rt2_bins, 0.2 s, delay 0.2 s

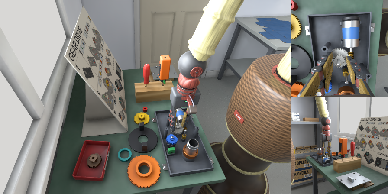R 462 -13 56, 0 1 -100, -100 4 0, 34. Base. Camera 685 394 617, -15 -71 -69, -98 19 2

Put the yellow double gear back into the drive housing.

0 130 126 147 128 128 128 182 128 128 128
